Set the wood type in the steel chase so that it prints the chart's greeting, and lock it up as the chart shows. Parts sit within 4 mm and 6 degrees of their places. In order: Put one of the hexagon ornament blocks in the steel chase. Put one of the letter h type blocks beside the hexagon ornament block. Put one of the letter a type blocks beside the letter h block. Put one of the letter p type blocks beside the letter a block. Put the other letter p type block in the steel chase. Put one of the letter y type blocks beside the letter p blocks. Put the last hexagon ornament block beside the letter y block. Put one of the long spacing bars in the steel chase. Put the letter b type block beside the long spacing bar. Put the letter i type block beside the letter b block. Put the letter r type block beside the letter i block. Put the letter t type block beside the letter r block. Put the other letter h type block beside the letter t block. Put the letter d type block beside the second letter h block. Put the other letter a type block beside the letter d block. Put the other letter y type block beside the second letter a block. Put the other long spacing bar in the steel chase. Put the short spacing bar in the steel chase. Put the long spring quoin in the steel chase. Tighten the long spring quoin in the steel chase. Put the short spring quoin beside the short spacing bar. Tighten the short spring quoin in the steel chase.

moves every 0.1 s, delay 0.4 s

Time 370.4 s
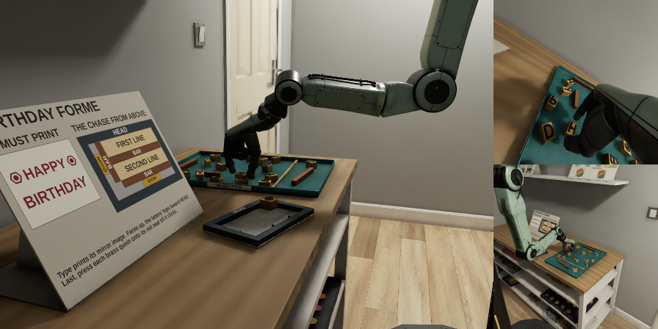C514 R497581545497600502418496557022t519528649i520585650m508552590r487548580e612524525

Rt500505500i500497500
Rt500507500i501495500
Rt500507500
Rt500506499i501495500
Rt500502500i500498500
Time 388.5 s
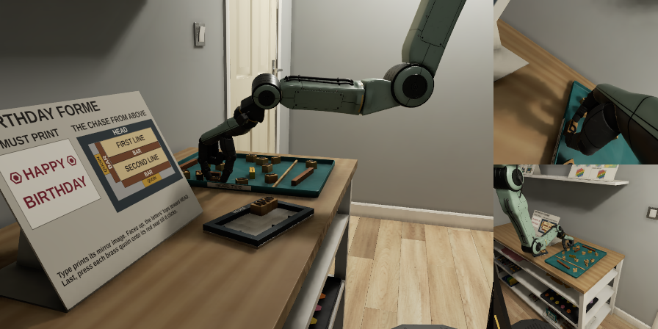C514 R480581534496600503412495547012t519534648i521578650m508552587r487549577e598521524

R501477499500498500500m500500496r500501497
R502479496500494499500
R503488492499488499500m500500496r500501497
R505496488499482499500
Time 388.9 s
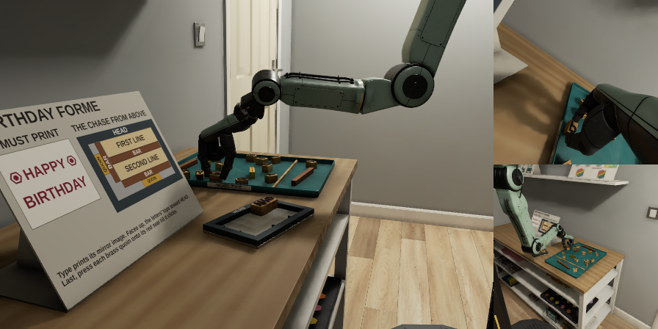C514 R480576534495600503412495546012t519534649i521578650m508552582r487549573e598521524

R506498483500475499500m500501497r500501497
R507498480500471499500
R508498479499470499500
R508499479499470499500m500501500r500501499
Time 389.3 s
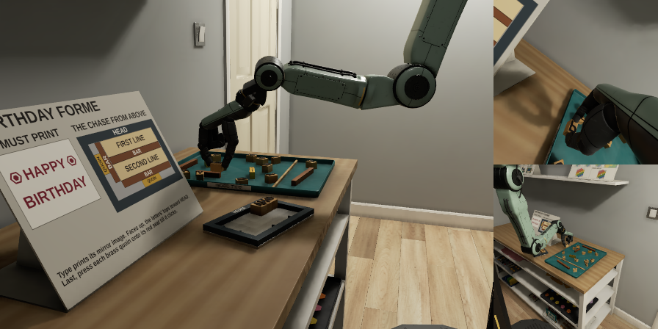C514 R482570531496600501405496530012t519534649i520578650m508552577r487550570e600522524

R508499479499469499500
R508499479499469499500
R508499479500470498500
R507500479500470498500
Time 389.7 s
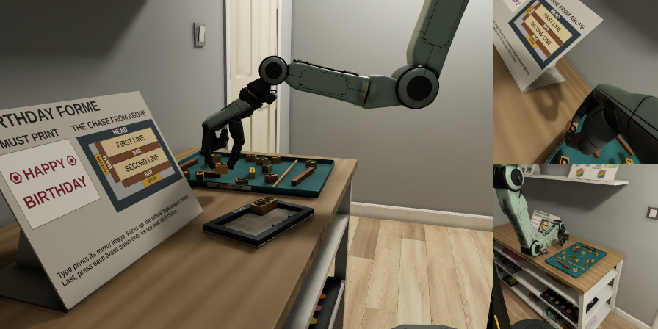C514 R485569521497600501401497485013t519534649i520578650m508553576r487551568e601522526

R507500478499469499500
R508500478500469499500
R509500478500469498500
R508500478500469498500
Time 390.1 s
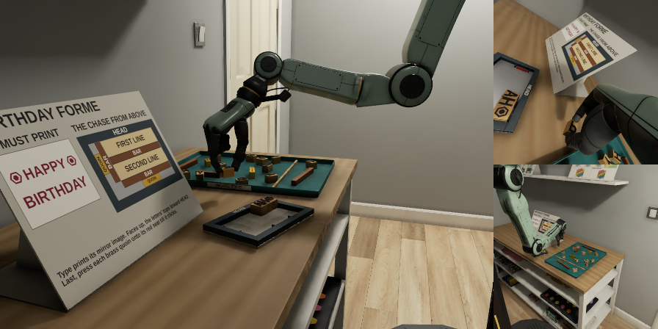C514 R488569513498600500415499447013t519534649i520578650m508554576r487551567e598521526

R508500478500470499500
R508501478501470499500
R509502478501469499500
R509501478501469499500
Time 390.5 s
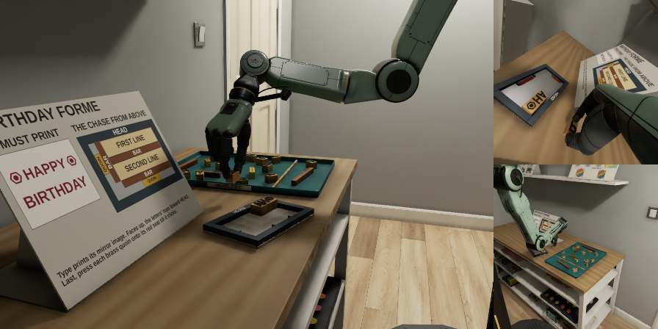C514 R492569502499600501455500411013t519534649i520578650m508554576r487551567e587518526

R509501478501470499500
R509502478501470499500
R509502479501470499500
R508502479501470500500
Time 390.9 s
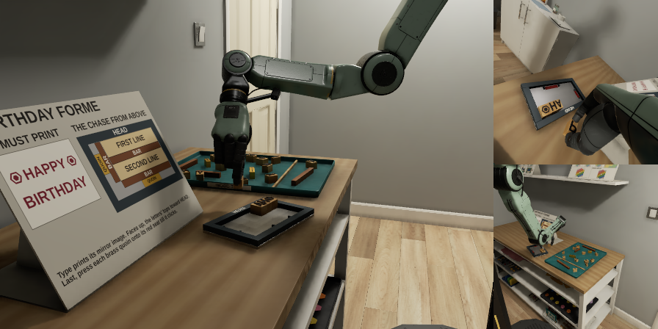C514 R496570494499600502495502400013t519534649i520578650m508554576r487551567e580514524

R508502478501470500500
R508501480501471500500
R508501482501474500500
R506501486501481500500
